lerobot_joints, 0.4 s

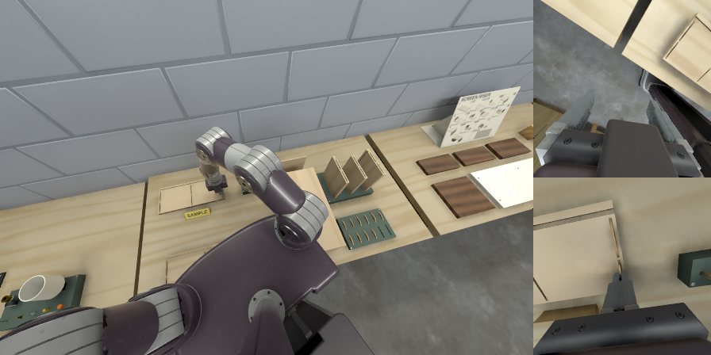R joints -17 61 28 70 0 21 -144, 469 -67 818, 0 0 -100, -34 -94 0, 2. L joints 81 10 32 120 0 18 -81, 104 463 1025, 0 0 -100, 1 -100 0, 94. Torso joints 819. Base. Head -34 60. Camera -3 -36 1678, 41 -28 -87, -57 -82 0
{"right_j1.pos": -16.6, "right_j2.pos": 61.4, "right_j3.pos": 28.5, "right_j4.pos": 69.7, "right_j5.pos": -0.4, "right_j6.pos": 20.5, "right_j7.pos": -143.5, "right_grip.pos": 3, "left_j1.pos": 81.2, "left_j2.pos": 9.8, "left_j3.pos": 31.5, "left_j4.pos": 120.2, "left_j5.pos": 0.4, "left_j6.pos": 18.4, "left_j7.pos": -81.1, "left_grip.pos": 100, "t1.pos": 818.7, "forward.pos": 0.0, "left.pos": 0.0, "turn_left.pos": 0.0, "pan.pos": -34.4, "tilt.pos": 60.1}

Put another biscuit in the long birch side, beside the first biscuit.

{"right_j1.pos": -16.3, "right_j2.pos": 66.1, "right_j3.pos": 27.8, "right_j4.pos": 66.0, "right_j5.pos": 0.5, "right_j6.pos": 19.9, "right_j7.pos": -144.1, "right_grip.pos": 0, "left_j1.pos": 80.8, "left_j2.pos": 9.8, "left_j3.pos": 31.5, "left_j4.pos": 120.1, "left_j5.pos": 0.0, "left_j6.pos": 18.5, "left_j7.pos": -80.4, "left_grip.pos": 100, "t1.pos": 818.4, "forward.pos": 0.0, "left.pos": 0.0, "turn_left.pos": 0.0, "pan.pos": -34.4, "tilt.pos": 60.1}
